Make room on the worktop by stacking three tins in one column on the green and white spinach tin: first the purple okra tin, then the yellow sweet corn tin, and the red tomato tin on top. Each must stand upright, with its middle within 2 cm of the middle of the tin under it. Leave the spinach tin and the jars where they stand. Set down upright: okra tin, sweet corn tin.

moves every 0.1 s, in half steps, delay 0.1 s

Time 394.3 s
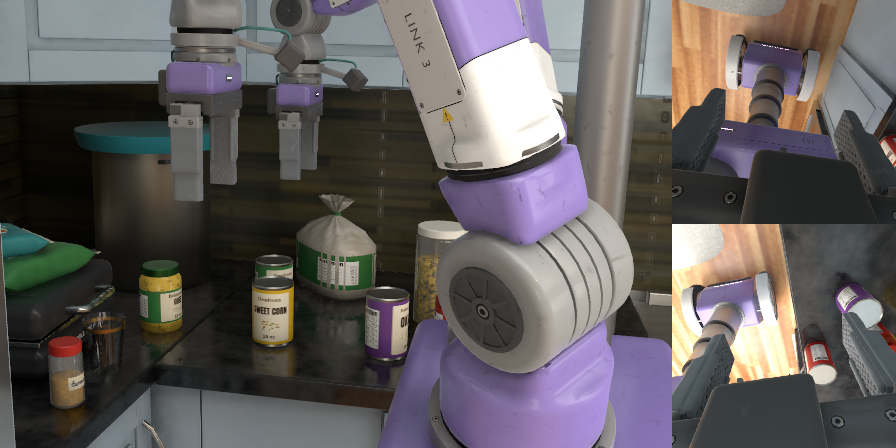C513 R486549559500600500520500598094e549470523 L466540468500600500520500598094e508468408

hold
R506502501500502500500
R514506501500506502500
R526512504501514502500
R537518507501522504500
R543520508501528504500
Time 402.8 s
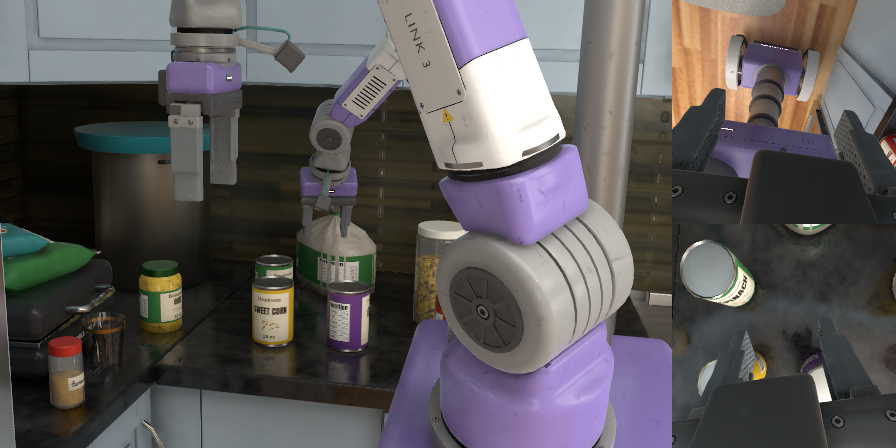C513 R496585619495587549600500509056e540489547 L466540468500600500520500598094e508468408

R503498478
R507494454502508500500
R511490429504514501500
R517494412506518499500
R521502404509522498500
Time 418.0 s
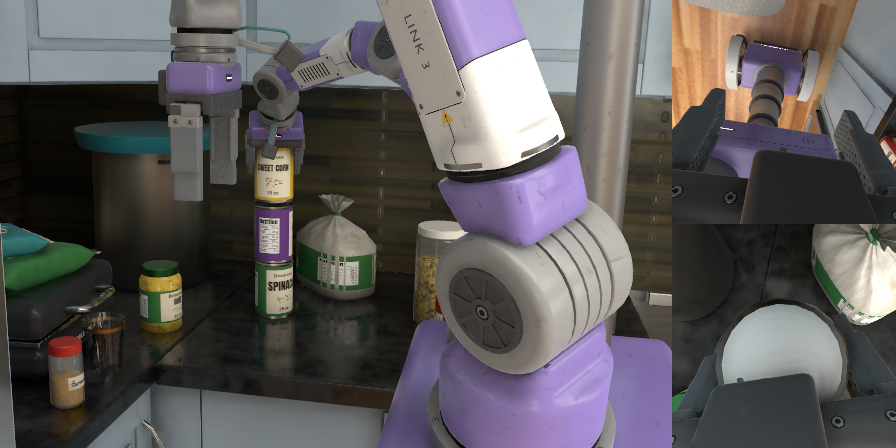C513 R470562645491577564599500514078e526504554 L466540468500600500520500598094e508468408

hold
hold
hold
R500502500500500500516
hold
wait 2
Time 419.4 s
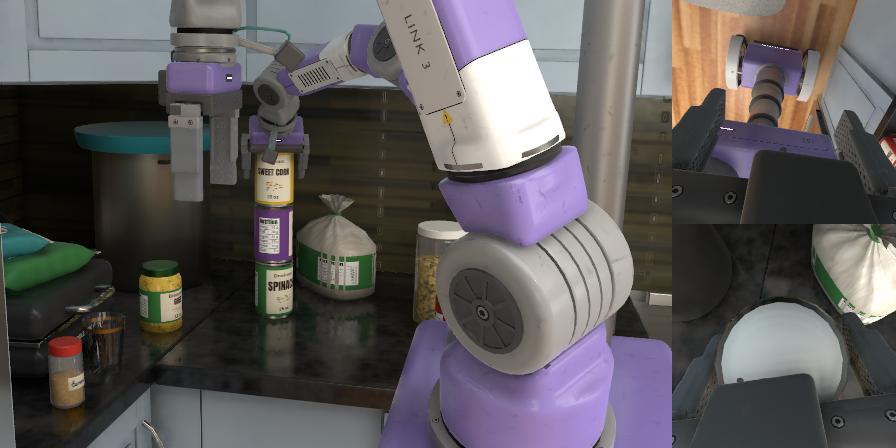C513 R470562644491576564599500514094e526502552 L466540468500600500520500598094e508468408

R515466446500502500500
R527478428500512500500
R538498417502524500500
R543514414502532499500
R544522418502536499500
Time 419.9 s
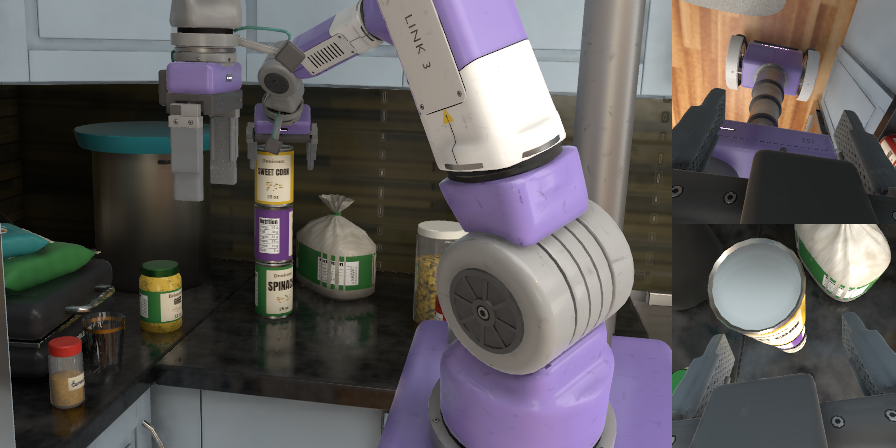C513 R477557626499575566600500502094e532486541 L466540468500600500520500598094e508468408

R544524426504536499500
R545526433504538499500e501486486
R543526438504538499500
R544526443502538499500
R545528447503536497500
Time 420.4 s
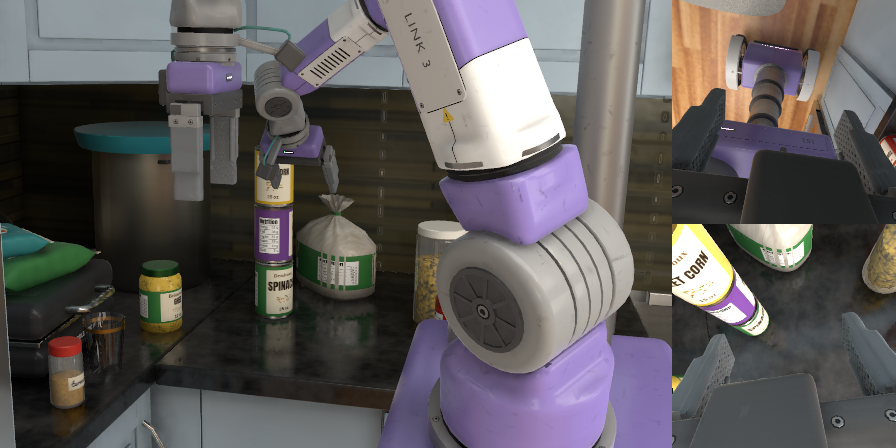C513 R489563607522573565595501467094e532482536 L466540468500600500520500598094e508468408

R548530452503536497500
R549530456503536497500
R551530459503538497500
R549530458503538497500
R549530460503536497500
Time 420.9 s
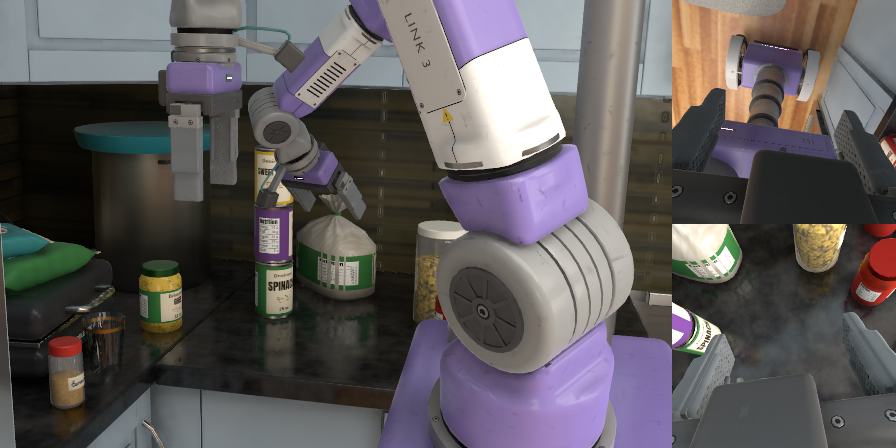C513 R503572594545570555577500437094e528483537 L466540468500600500520500598094e508468408

R551530459503536497500
R551530457503536497500
R549530456503536497500
R550530454501536496500
R550532452501536496500
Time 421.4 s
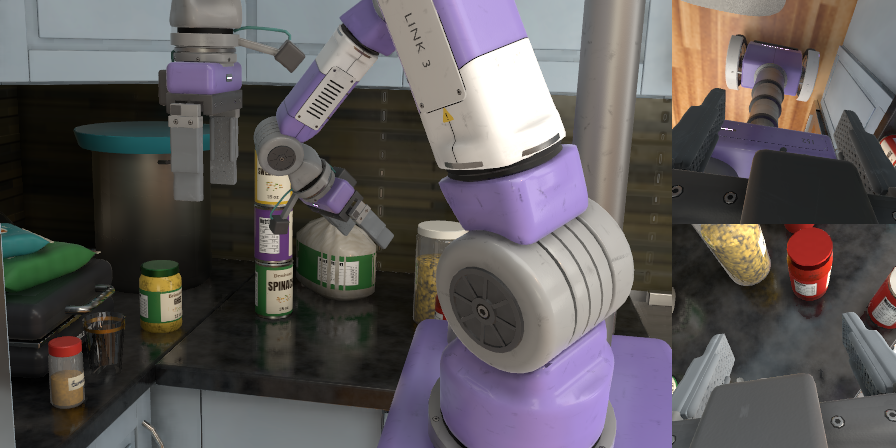C513 R517580582564567539552500414094e525486538 L466540468500600500520500598094e508468408

R553534451501536496500e498514516
R554534447501536496500
R556538445501536496500
R557540444501534496500
R556538445501532496500
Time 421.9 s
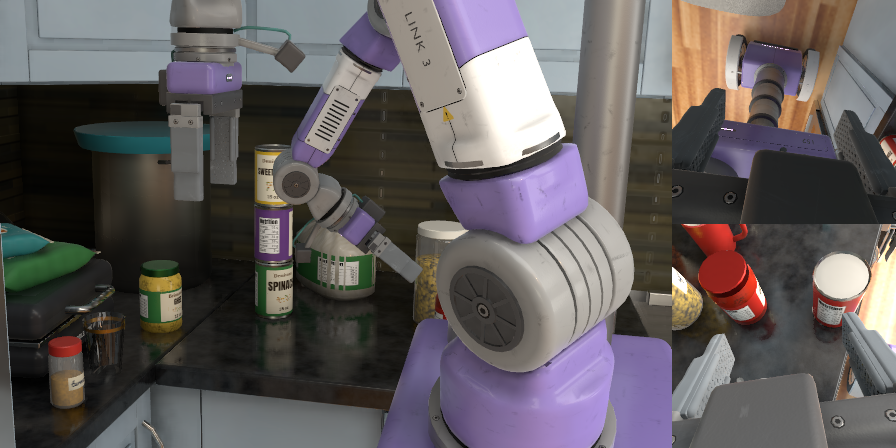C513 R532590568576563515519500402094e524490542 L466540468500600500520500598094e508468408

R550534452499524498500e493510504
R539528464498518500500e481506491
R526520477500512500500e478504489
R515512487500506500500e485504494
R507506496
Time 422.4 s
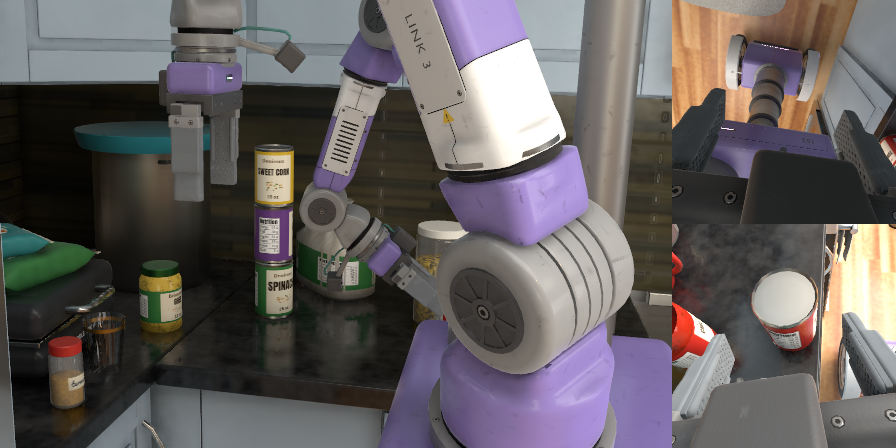C513 R543597557578562501501500400094e521492541 L466540468500600500520500598094e508468408

R502502500500500500500
hold
hold
R508508502
R519520505500500498500e488514505
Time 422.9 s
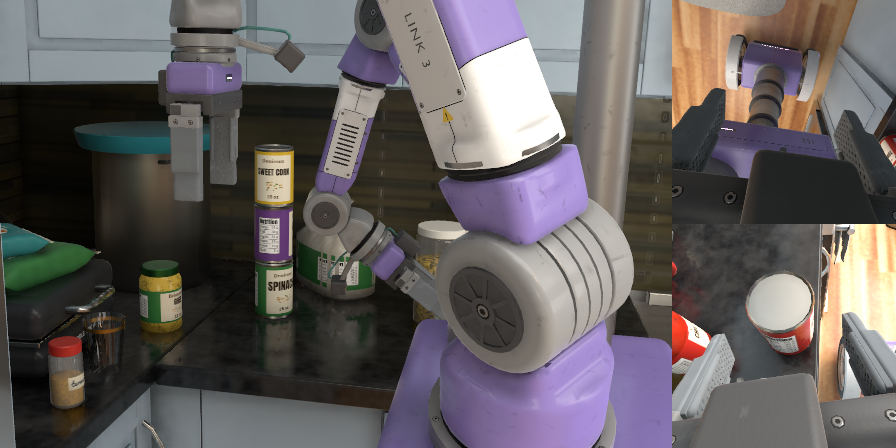C513 R544599557578562500501500400094e520492542 L466540468500600500520500598094e508468408

R538534505499500496500e472526504
R549546503499500494500e458538504
R553550502501500494500e454548503
R551548502501500494500e454550503
R543542500e464544504
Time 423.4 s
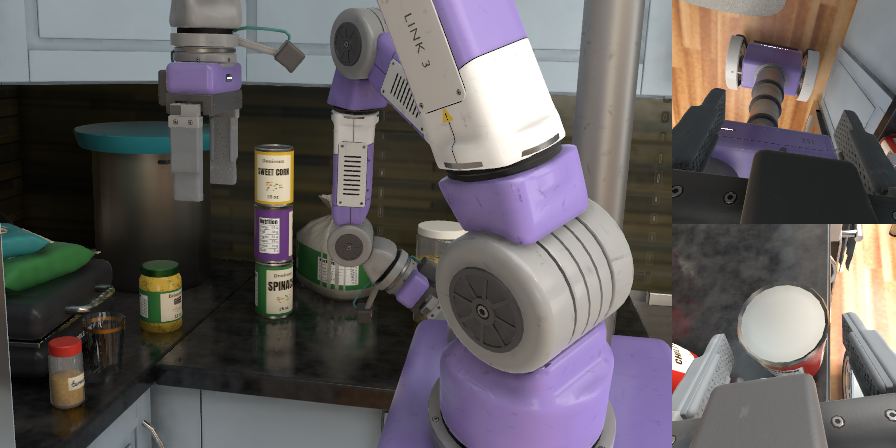C513 R557611558582558500500500400094e510503543 L466540468500600500520500598094e508468408

R533534502e475534502
R522522501
R513512499
R506506499
hold
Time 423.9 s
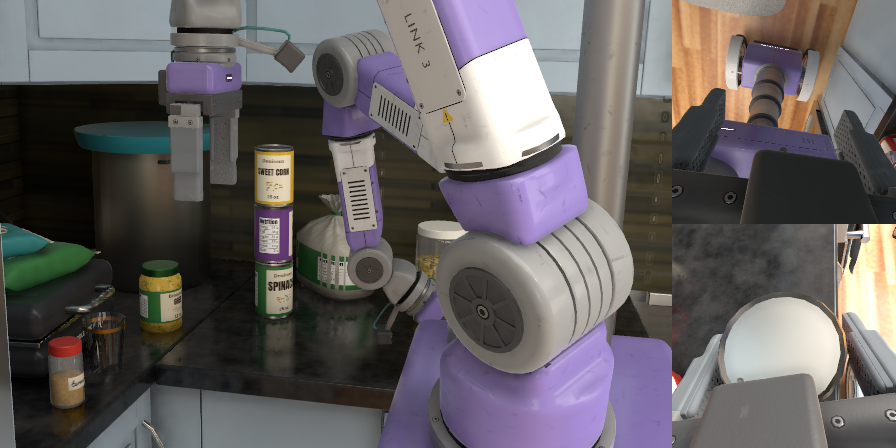C513 R562616558582557500500500400094e506509544 L466540468500600500520500598094e508468408

hold
R498500500500500500463
hold
hold
hold
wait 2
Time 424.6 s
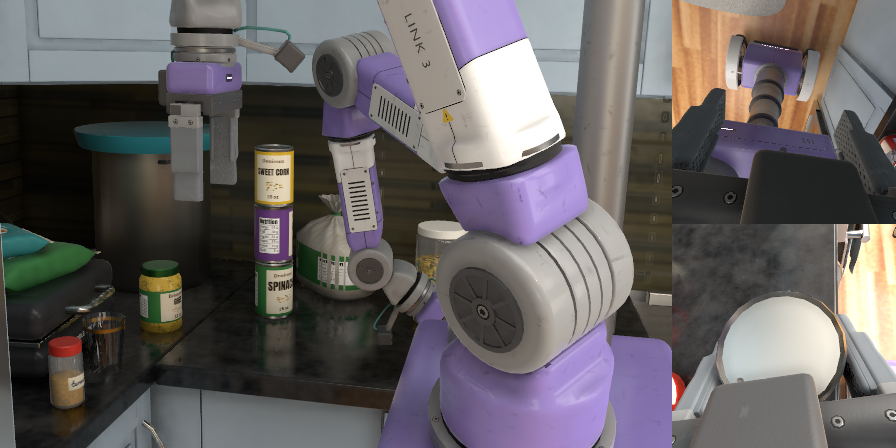C513 R562616558582558500500500400078e506509544 L466540468500600500520500598094e508468408

hold
hold
R500488502500498500500e493492488
R499472504e488478474
R489448510500494500500e491460461
R477428519500486500500e494444447
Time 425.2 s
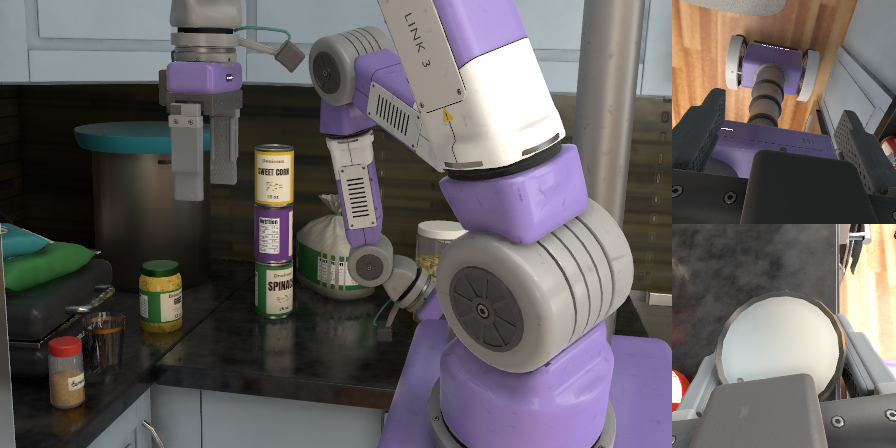C513 R562612559582558501502500400078e504505539 L466540468500600500520500598094e508468408

R464418532500480498500e503436445
R455416543500478498500e519438453
R449418550500476500500
R449420552500472500500
R446422553500470498500
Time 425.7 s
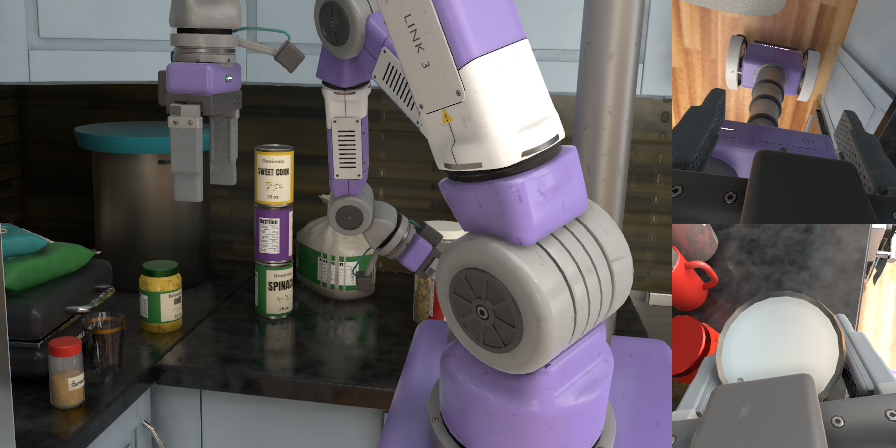C513 R550590570579558518522500402078e510487526 L466540468500600500520500598094e508468408

R444422553500468498500
R442422552500466500500
R442424552500466500500
R442426554502464499500
R442428554502464499500
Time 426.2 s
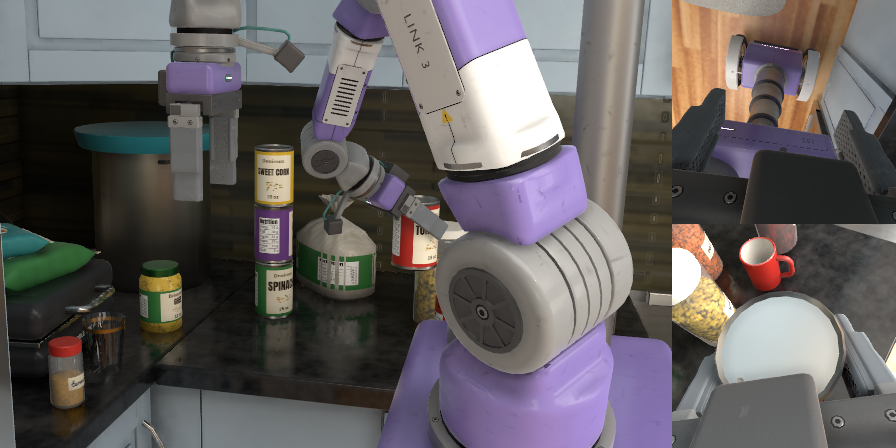C513 R535569584570558542552500414078e522476520 L466540468500600500520500598094e508468408

R440430554500464500500
R438432555500464500500
R436434555500464500500
R433436556502464500500
R433438558502464500500
